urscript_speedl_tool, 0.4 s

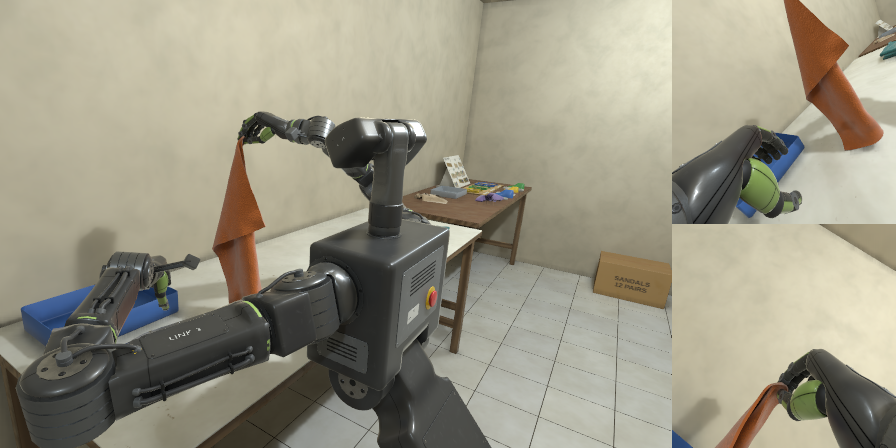R -245 95 1151, -74 61 29, -57 -79 21, 0, tips 15 48 121, 21 59 126, 4 58 124, -12 53 122, -27 54 110. L -372 422 862, 0 90 44, 32 42 -85, 54, tips 15 -12 124, 21 -81 125, 4 -82 125, -13 -82 121, -28 -84 109. Base. Camera 1438, 1 27 96, 100 -5 0

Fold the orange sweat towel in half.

speedl(in_tool([0.018, 0.038, 0.010, -0.05, -0.12, 0.11]), a=5) # right
rq_move(255) # right
set_thumb([0.000, 0.000, 0.000]) # right
set_index([0.000, 0.000, 0.000]) # right
set_middle([0.000, 0.000, 0.000]) # right
set_ring([0.000, 0.000, 0.000]) # right
set_little([0.000, 0.000, 0.000]) # right
speedl(in_tool([0.024, -0.067, -0.037, 0.38, 0.11, -0.20]), a=5) # left
rq_move(110) # left
set_thumb([0.000, 0.000, 0.000]) # left
set_index([0.000, 0.000, 0.000]) # left
set_middle([0.000, 0.000, 0.000]) # left
set_ring([0.000, 0.000, 0.000]) # left
set_little([0.000, 0.000, 0.000]) # left
set_base([0.000, 0.000, 0.000])
